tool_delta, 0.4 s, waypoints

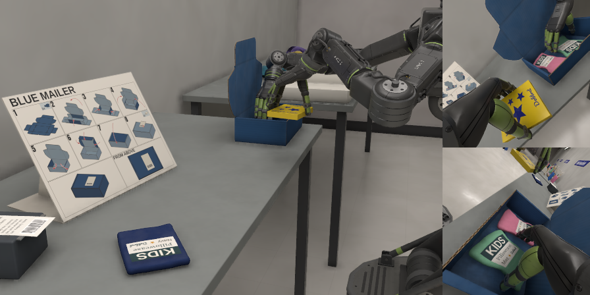R 179 423 1708, 0 100 0, -34 -1 -94, 96, tips 15 -13 123, 21 106 124, 4 106 125, -12 106 122, -28 104 102. L 197 314 1380, -1 100 -1, 84 0 -54, 92, tips 15 8 124, 20 -100 126, 4 -98 125, -12 -98 122, -28 -95 107. Base. Camera 466, 0 30 95, 100 1 0

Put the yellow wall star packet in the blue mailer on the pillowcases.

R504484403499490500500t500501501i500500500m500499501r500500500l500500500 L542467499500500500485t499490502i500504501m500505500r500502500l500499499 B500500500
